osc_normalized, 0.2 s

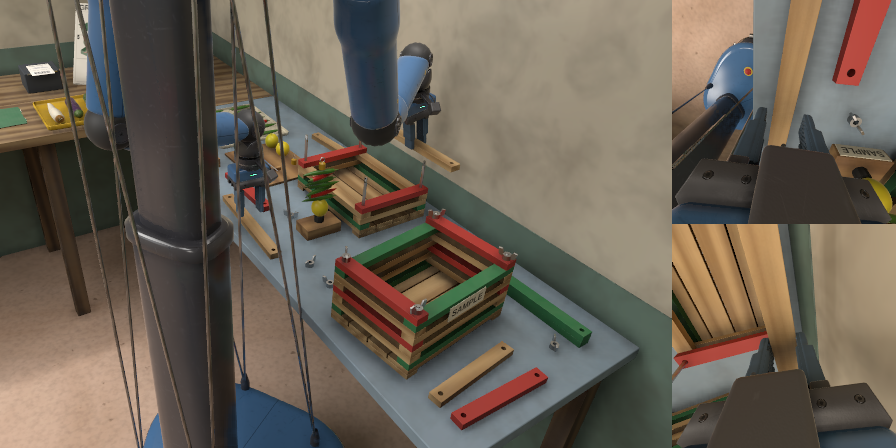R 594 -189 202, 14 -9 -99, 85 -49 17, 30. L 287 123 57, 0 0 -100, 83 -55 0, 42. Base. Camera -771 -566 843, 77 33 -55, 43 -90 7

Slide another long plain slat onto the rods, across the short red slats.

[0.132, 0.267, -0.013, 0.000, 0.000, 0.000, 1.00, -0.005, 0.002, -0.054, 0.001, 0.000, 0.008, 0.11, 0.000, 0.000, 0.000]
